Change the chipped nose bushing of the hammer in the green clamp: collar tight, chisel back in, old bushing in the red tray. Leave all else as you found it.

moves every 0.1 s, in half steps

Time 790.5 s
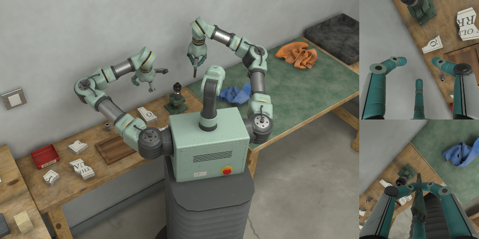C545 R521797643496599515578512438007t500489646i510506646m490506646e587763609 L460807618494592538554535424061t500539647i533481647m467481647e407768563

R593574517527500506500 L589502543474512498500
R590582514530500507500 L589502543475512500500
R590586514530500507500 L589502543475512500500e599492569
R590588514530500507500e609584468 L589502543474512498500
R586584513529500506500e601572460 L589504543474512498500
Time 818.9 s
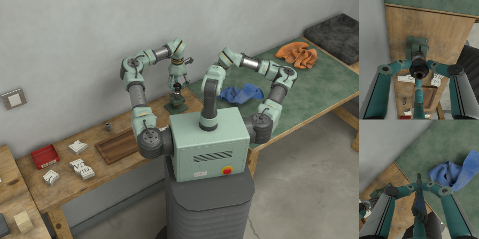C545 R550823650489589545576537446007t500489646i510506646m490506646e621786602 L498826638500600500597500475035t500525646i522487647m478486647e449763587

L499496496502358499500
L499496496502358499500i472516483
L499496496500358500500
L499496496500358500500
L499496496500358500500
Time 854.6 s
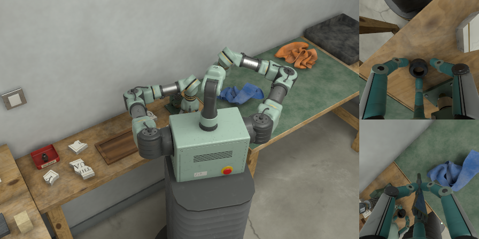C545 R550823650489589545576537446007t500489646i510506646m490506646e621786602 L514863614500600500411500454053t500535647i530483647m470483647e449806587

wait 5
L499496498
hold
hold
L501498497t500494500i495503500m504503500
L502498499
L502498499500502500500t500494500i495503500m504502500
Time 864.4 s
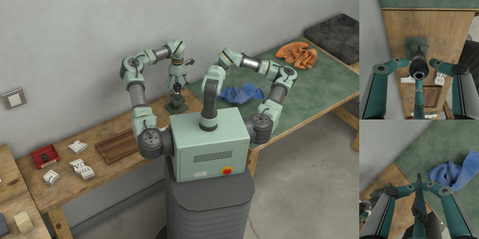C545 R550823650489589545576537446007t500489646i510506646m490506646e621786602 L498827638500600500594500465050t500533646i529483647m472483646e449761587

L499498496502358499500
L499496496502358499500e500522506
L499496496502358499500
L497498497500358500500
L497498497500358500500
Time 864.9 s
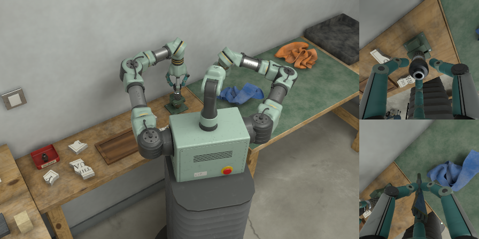C545 R550823650489589545576537446007t500489646i510506646m490506646e621786602 L498827638500600500584500554050t500533646i529484647m472483646e448765587

L497498497500358500500
L499498496500358500500
L499498496502358499500
L499498496502358499500
L497498497500358500500
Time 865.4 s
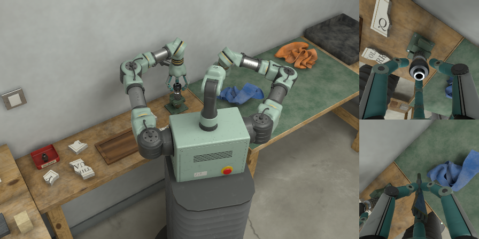C545 R550823650489589545576537446007t500489646i510506646m490506646e621786602 L498827638500600500487500599050t500533646i529484647m472483646e448768588

L499496496500358500500
L499496498500358500500e509528508
L499498498500358500500
L499498496500358500500
L499498496502358499500
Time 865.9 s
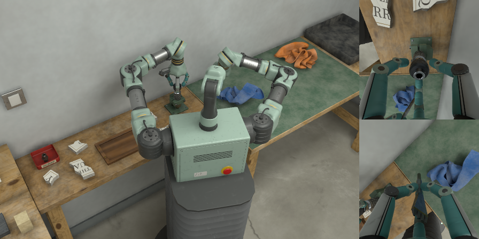C545 R550823650489589545576537446007t500489646i510506646m490506646e621786602 L498827638500600500408500540050t500533646i529484647m472483646e448772588

L499498496502358499500
L497498497502358499500
L497498497500358500500
L497498497500358500500
L499498496500366500500
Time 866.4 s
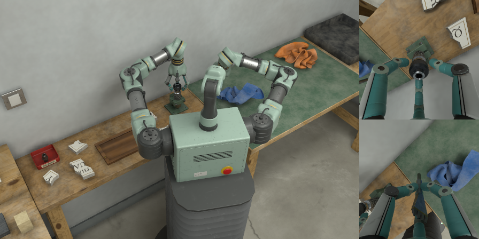C545 R550823650489589545576537446007t500489646i510506646m490506646e621786602 L498827638500600500413500451050t500533646i529484647m472483646e448777589

L499498496500404500500
hold
hold
hold
hold
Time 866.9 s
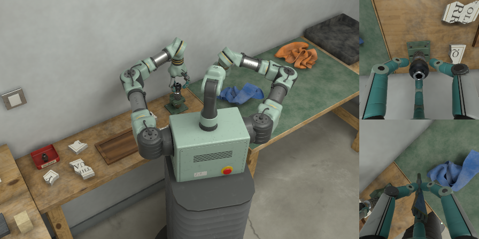C545 R550823650489589545576537446007t500489646i510506646m490506646e621786602 L498827638499600500449499414050t500533646i529484647m472483646e448779589

hold
Lt500495500i495502500m504502500
L499496496502502499500
Rt499511494i484492490m514491491 Li495503500m504502500
L499496496500504500500t500496500i496503500m504502500
L499498496500504500500t500496500i496503500m504503500
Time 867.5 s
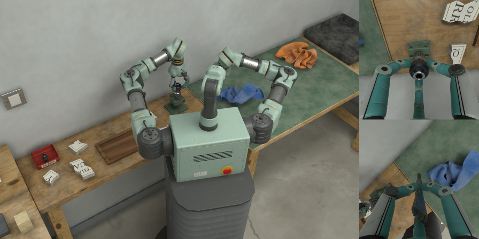C545 R550823650489589545576537446007t500489646i510506646m490506646e621786602 L498827638499600500448500415039t500527647i524486647m476486647e448779589

L499498496500512500500t500500501i499501500m500501500
L497498497500548500500t500492497i488507495m511507496
L497498497500592500500t500483492i478513488m522512489
L497498497500624500500t500476488i471517482m530516482
L497498499500636500500t500478489e504486501
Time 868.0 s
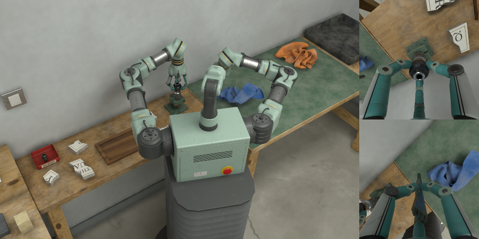C545 R550823650489589545576537446007t500489646i510506646m490506646e621786602 L498827637499600500412500452035t500525646i521487646m477488646e447777589

L499496498500640500500m529514483
L499496498500642500500
L499496498500642500500
L499496498500642500500
L499496498500642500500
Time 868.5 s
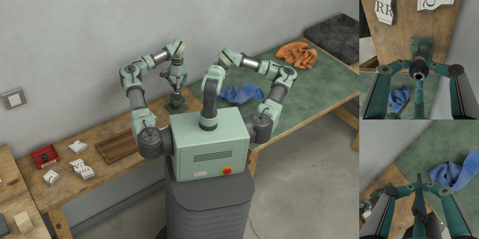C545 R549823650489589545576536446007t500489646i510506646m490506646e621786602 L498827638500600500413500549035t500525646i522487646m477487646e447772588

L501496496500642500500
L501496496500642500500
L501496496500642500500
L501496496500642500500
L501496496500642500500
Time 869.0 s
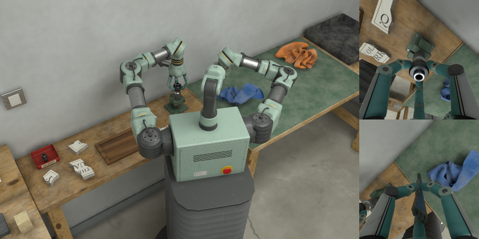C545 R550823650489589545576536446007t500489646i510506646m490506646e621786602 L498827638500600500497500600035t500525646i522487646m477487646e448767588

L501496496500642500500
L501496496500642500500
L501496496500640500500m529513484
L498496494500640500500e506496500
L498496494500642500500
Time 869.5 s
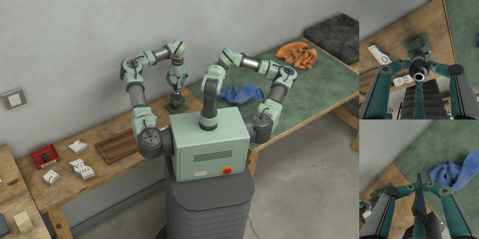C545 R550823650489589545576537446007t500489646i510506646m490506646e621786602 L498827638500600500584500555035t500525646i522487646m477487646e448764587

L498496494500642500500
L498496494500642500500
L498496494500642500500
L499496496500642500500
L499496496500642500500
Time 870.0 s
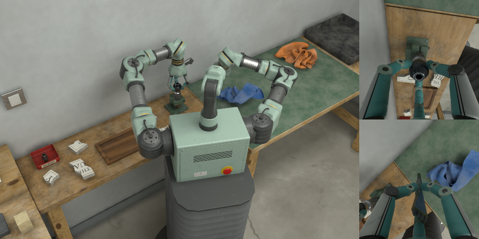C545 R550823650489589545576537446007t500489646i510506646m490506646e621786602 L498827638500600500594500466035t500525645i522487646m478487646e449762587

L497496497500642500500
L497496497500642500500
L497496497500642500500
L497496497500634500500
L497496497500596500500
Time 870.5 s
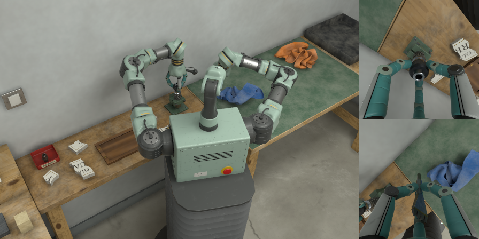C545 R550823650489589545576537446007t500489646i510506646m490506646e621786602 L498827638500600500512500401035t500525645i522487646m477487646e449760586

Rt499511494i485491490m515492491 L497496497500552500500
hold
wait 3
Lt500489496i484508493m516507494
L499496498500498500500t500499500i499500500m501500500
L499496498500496500500t500501500i501499500m499499500
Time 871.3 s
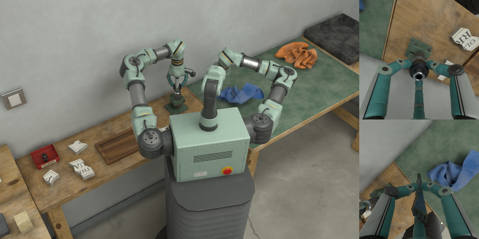C545 R550823650489589545576537446007t500489646i510506646m490506646e621786602 L498827638500600500498500400037t500526646i523487647m477486646e450759586

L499498496500488500500t500502500i502499500m498499500
L499498496500452500500t500503499i502498499m497498499
L499498496500410500500t500503500i503498500
L499498496500378500500t500503500m498499500
L499498496500364500500i503499500e499518504
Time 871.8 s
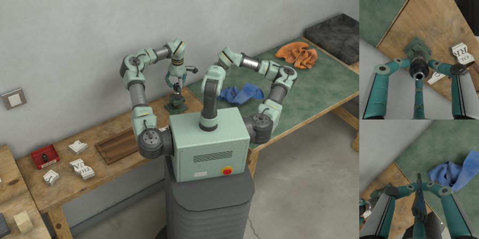C545 R550823650489589545576537446007t500489646i510506646m490506646e621786602 L498827638500600500539500408045t500530646i526485647m473484646e450760586

L497498497500360500500t500502500i502499500m499499501
Rt499511494 L497498497500358500500
Rt499511494 L497498497502358499500m499500500
Rt499511494 L499496496502358499500t500501500m499500500
Rt499511494 L499498496500358500500t500501501
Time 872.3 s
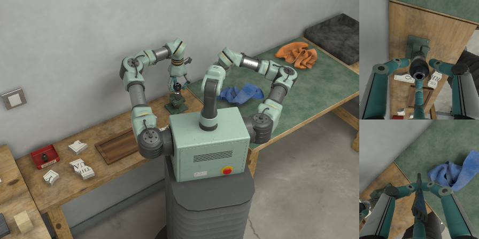C545 R550823650489589545576537446007t500489646i510506646m490506646e621786602 L498827638500600500599500485049t500532646i528484646m472484646e449762587

Rt499511494 L499498496500358500500
Rt499511494 L499498496500358500500
Rt499511494 L499496496502358499500e502522508
Rt499510494m515491491 L499496496502358499500
Rt499510494 L497498497500358500500
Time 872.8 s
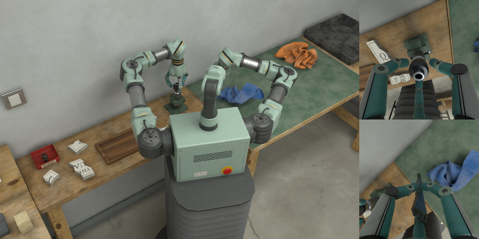C545 R550823650489589545576537446007t500489646i510506646m490506646e621786602 L498827638500600500572500570050t500533647i528484647m472484646e448765587

Rt499511494 L497498497500358500500
L497498497500358500500
L499498496500358500500
L499498496500360500500
L499496496500358500500
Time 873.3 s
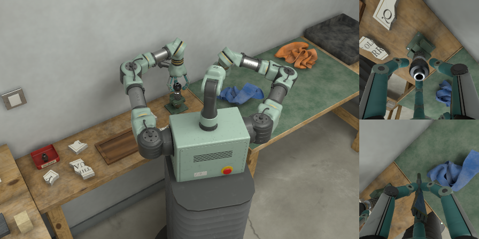C545 R550823650489589545576537446007t500489646i510506646m490506646e621786602 L498827638500600500477500597050t500533647i528484647m472484646e448768588

L499496496500358500500
L499498496500358500500e504528505
L499498496500358500500
L499498496502358499500
L499498496500358500500
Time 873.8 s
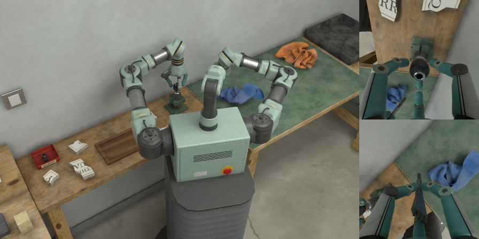C545 R550823650489589545576537446007t500489646i510506646m490506646e621786602 L498827638500600500402500521050t500533647i528484647m472484646e447773588

L499498496500360500500
L499498498500360500500
L499498496500358500500
L499496496500366500500
L497498497500404500500
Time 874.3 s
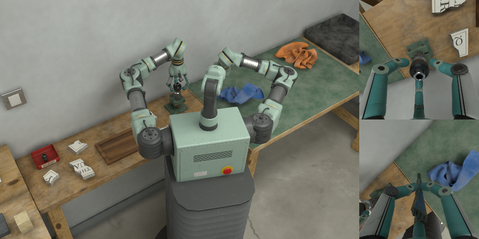C545 R550823650489589545576537446007t500489646i510506646m490506646e621786602 L498827638500600500424500435050t500533647i528484647m472484646e448778589

L497498497500448500500
hold
L499498496
hold
Rt499511495
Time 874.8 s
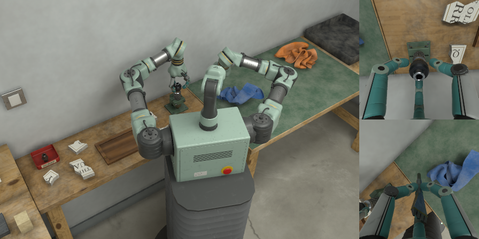C545 R550823650489589545576537446007t500489646i510506646m490506646e621786602 L498827638500600500449500414050t500533647i528484647m472484646e448779589

Rt499511495 Lt500494500i496502500m504502500
Rt499511494 L499496496502502499500
L497496497502504499500t500494500i496502500m504502500
Lt500494500i496502500m504502500
L497498499500504500500t500499499i496502500m504503500
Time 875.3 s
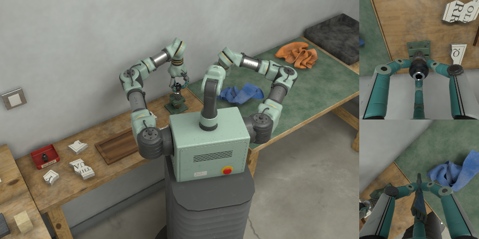C545 R550823650489589545576537446007t500489646i510506646m490506646e621786602 L498827638500600500448500415040t500527647i524486647m475485647e447779589

L499498498500504500500t500500499i499501500m500501500
L499498498500528500500t500489496i489506495m511507495
L499498496500570500500t500479492i479512489m521512489e504494501
L497498497500610500500t500473488i472516483m529516483
L499496498500632500500
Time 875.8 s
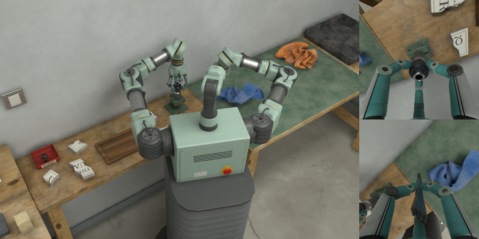C545 R550823650489589545576536446007t500489646i510506646m490506646e621786602 L498827637500600500423500436035t500525646i521487646m477486646e447777589

Rt499511494 L499496498500640500500t500476488i474517484
L499496498500640500500
L499496498500642500500
L499496498500642500500
L501496497500642500500
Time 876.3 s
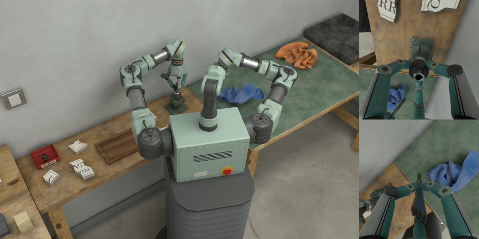C545 R550823650489589545576536446007t500489646i510506646m490506646e621786602 L498827638499600500409499541035t500525646i522487646m477486646e447772588

Rt499511494i485492491 L501496497500642500500
Rt499511494 L501496496500642500500
Rt499511494 L501496496500642500500
Rt499511494 L501496496500640500500e507494502
Rt499511494 L501496496500640500500
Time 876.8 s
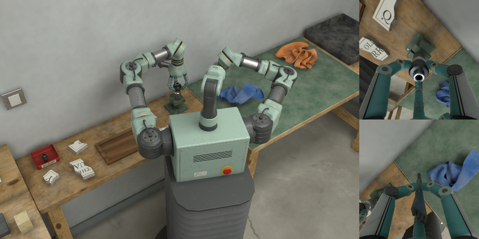C545 R550823650489589545576536446007t500489646i510506646m490506646e621786602 L498828638499600500487500599035t500525646i522487646m478486646e448768588

Rt499511494 L501496496500642500500
Rt499511494 L500496494500642500500
Rt499511494 L500496494498642501500
Rt499511494 L500496494498642501500
Rt499511494 L498496494498642501500m527518483
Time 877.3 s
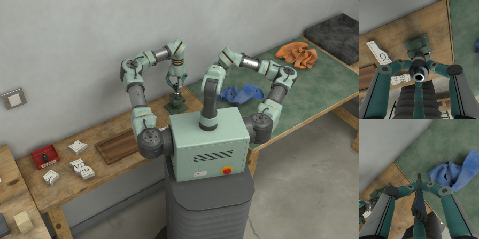C545 R550823650489589545576536446007t500489646i510506646m490506646e621786602 L498828638499600500572500570035t500525646i522487646m478486646e448765587

Rt499511494 L498496494500642500500
Rt499511494 L498496494500640500500
Rt499511494 L498496494500640500500
Rt499511494 L498496494500642500500
Rt499511494 L498496494500642500500
